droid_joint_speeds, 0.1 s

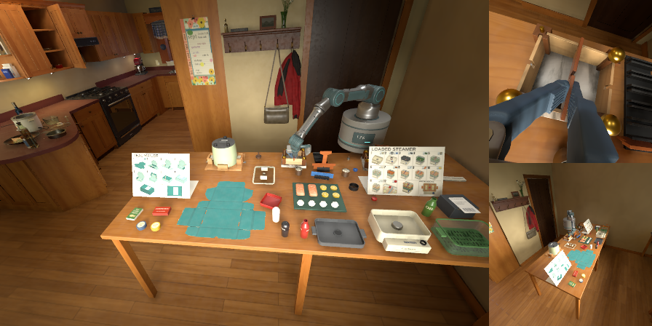R joints 40 77 59 -28 71 -36, 427 -474 855, -57 -11 -82, -20 98 1, 5. Torso joints 318. Base. Camera 1851 -239 1730, -76 -36 -55, -38 92 -7

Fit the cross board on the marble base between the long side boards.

[0.00, 0.03, -0.01, 0.00, -0.01, 0.01, 1.00, 0.000, 0.000, 0.000, 0.00]
